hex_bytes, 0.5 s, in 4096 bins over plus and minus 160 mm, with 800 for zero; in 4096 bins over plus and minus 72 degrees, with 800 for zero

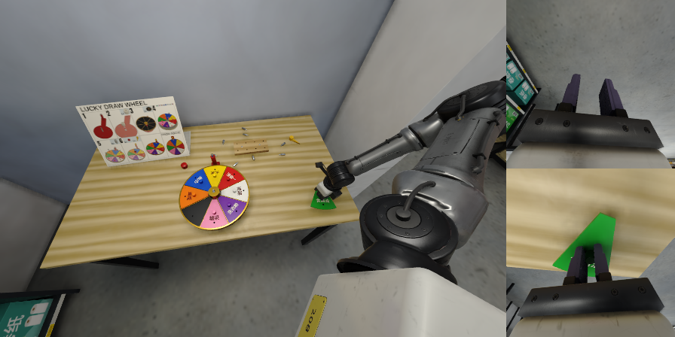R 306 681 311, 0 100 0, 89 0 45, 15. L -350 551 -232, 0 100 0, 100 0 -6, 34. Base. Head -56 57. Camera 738, 0 83 55, 100 0 0

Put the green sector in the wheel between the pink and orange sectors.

A182346127FD7F68EAE54800800800800800800A3E800800800800800
